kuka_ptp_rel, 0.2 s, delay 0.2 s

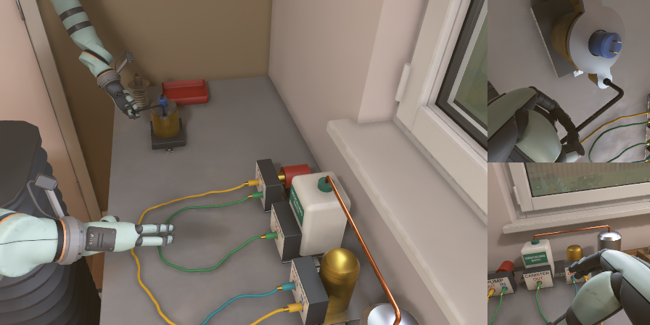R joints -13 41 0 137 48 -57 89, 383 -241 245, 36 70 -62, 89 -45 2, 81, tips 13 -10 103, 18 89 104, 3 90 105. L joints 58 86 -112 111 -133 -21 17, 363 280 143, 47 -88 -5, -2 -6 100, 0, tips 15 -32 91, 16 -43 92, 6 -38 52. Torso joints 312. Base. Camera 449 -720 751, 16 76 -63, 98 -20 1

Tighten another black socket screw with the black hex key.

L: PTP_REL {A1 4.04, A2 -2.39, A3 -4.92, A4 -5.73, A5 -5.30, A6 -8.93, A7 7.11}
L: GRIP(0.4)
